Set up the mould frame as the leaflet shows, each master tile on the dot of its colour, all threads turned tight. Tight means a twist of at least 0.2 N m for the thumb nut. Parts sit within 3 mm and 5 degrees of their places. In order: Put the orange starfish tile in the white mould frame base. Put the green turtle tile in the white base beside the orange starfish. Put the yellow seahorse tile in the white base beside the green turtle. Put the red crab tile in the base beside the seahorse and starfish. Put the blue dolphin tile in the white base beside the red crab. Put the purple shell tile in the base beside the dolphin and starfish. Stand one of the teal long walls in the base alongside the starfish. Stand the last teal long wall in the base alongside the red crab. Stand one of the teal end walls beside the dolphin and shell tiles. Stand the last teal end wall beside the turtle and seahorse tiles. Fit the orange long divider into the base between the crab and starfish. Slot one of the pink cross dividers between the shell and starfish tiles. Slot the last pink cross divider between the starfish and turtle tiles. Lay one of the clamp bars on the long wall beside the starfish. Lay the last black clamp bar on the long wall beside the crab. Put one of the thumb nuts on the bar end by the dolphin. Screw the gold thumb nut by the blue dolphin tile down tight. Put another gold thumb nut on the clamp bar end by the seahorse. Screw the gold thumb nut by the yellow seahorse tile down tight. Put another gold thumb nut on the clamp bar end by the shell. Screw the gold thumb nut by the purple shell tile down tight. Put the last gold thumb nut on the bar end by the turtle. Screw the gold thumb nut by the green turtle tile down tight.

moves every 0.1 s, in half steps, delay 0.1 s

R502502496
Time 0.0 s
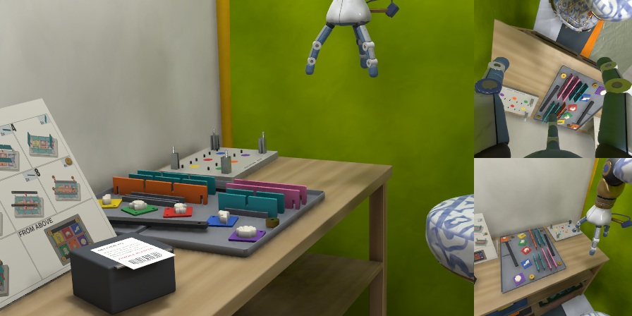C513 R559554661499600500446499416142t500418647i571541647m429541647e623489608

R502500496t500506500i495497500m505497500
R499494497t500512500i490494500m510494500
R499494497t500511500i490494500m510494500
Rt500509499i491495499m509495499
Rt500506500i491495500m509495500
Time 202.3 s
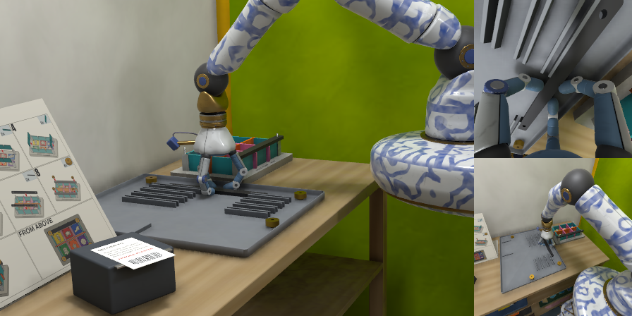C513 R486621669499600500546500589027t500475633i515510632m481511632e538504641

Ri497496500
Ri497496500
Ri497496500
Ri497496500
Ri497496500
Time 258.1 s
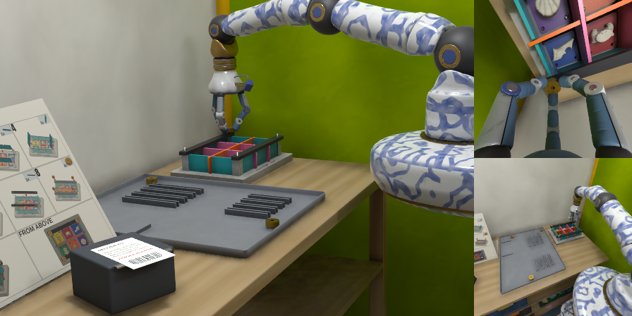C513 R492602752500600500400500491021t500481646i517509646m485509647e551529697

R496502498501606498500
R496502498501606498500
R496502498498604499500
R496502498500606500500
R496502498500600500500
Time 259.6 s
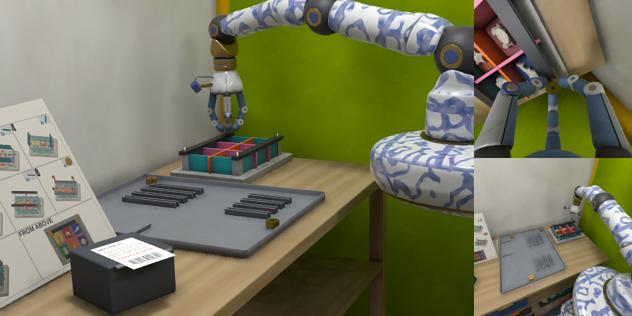C513 R493602752500600500500500600021t500482646i516509646m484509647e549529695

R496500500500548500500
R496502500500548500500
R496502500500548500500
R496502500500546500500
R496502500501546498500
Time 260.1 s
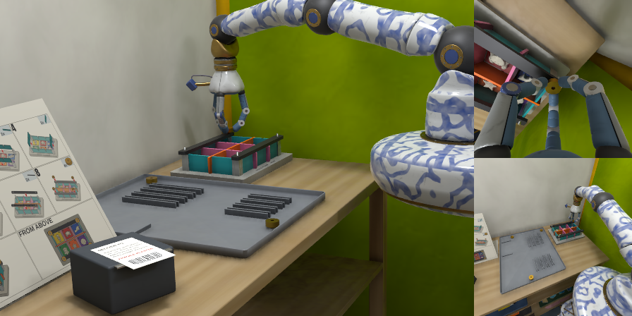C513 R493602752500600500542500591020t500482646i517509646m485510647e549528694

R496500498501548498500i485495493m514487491
R496502500500548500500
R496502500500548500500
R496502500500546500500t500511495i484497493m513485491
R497502501501546498500
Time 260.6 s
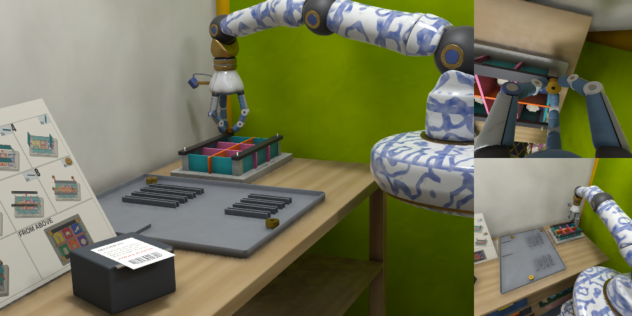C513 R492602752500600500575500566021t500482646i517507646m486512647e548529694

R498502499501548498500i483498493m512483491
R498502499500546500500
R496502498500530500500
Ri482499492m512483491
hold
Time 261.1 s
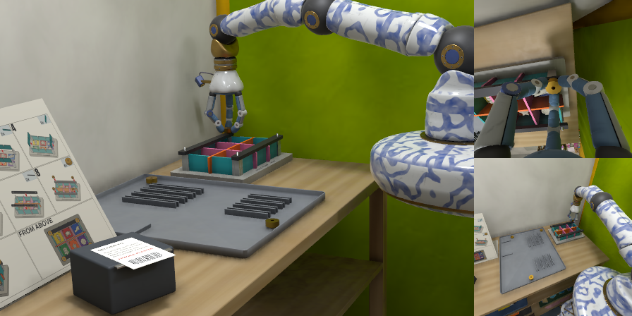C513 R492602752500600500593500537021t500482646i518508646m485511647e548528693

hold
R497502501500520500500t500512495i481499492m513483490
R497502501498540499500t500513494i480498491m514482489
R498502499499548497500
R498502499501550498500
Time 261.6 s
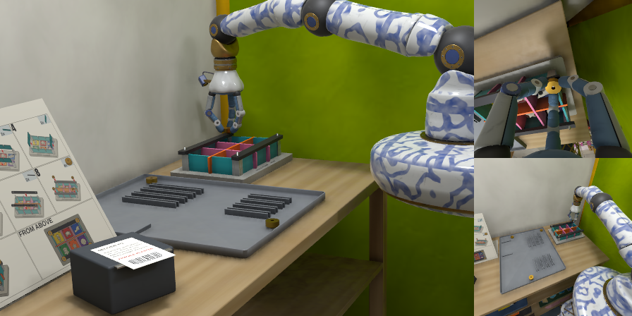C513 R492602752500600499598500520021t500482646i517509646m485510647e547529693

R496502498501550498500
R497502501500550500500
R497502501500550500500
R500502500501546498500i478499490m517490490
R498502499501530498500i479496490m517491491
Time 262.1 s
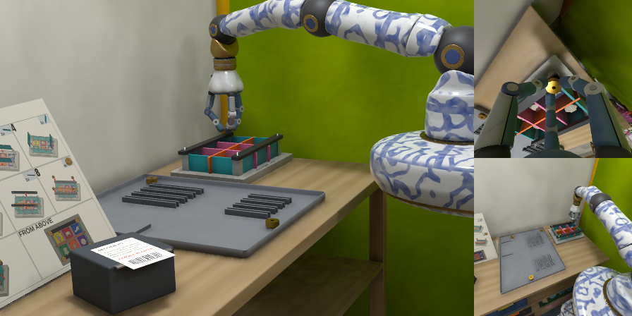C513 R492602752500600500597500477020t500483646i516512646m483502645e547529693

Ri481492490m517498493
R500502500
Ri481492490m518499492
Rt500509496i486494493m512497495
Rt500503499i495498498m505499499
Rt500499500i500501500m499500500
Rt500499500i500501500
R499504502500500500500t500499500i501501500m498501500
Rt500498500i502502500m498502500
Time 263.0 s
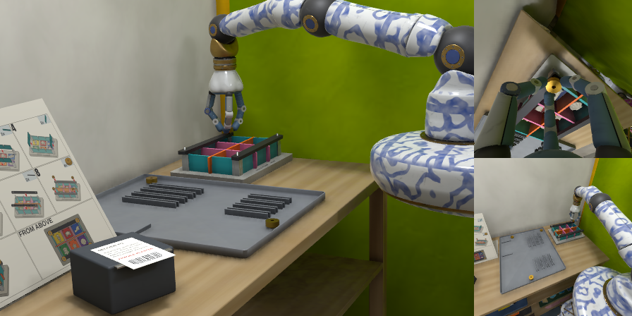C513 R492602752500600500595500468024t500481646i518512647m482502646e547529692

Rt500495500i504503500m495505500
Rt500494500i503501500m495508500
Rt500496500m497508501
Ri501499500m500506501
R496500498
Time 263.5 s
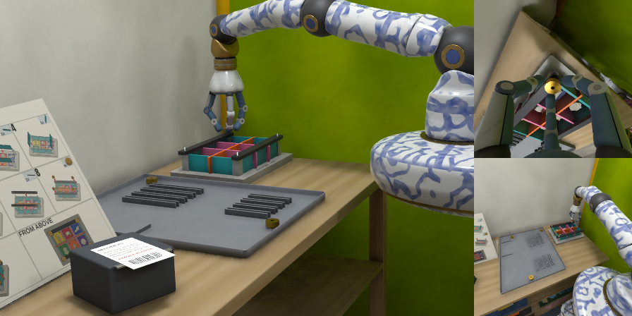C513 R493602752500600500595500468035t500474647i522514647m477509646e547529693

R496486498
R496470498
R499466488
R502472472500498500500
R504480438500488500500e507406457
